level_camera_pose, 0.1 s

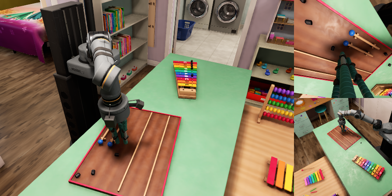R -87 607 574, 9 99 8, -81 2 59, 21. Base. Camera 665, 1 58 81, 100 -2 0
R478652394509599508419502559021 B500500500

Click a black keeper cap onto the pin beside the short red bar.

R473653385508600501426505567021
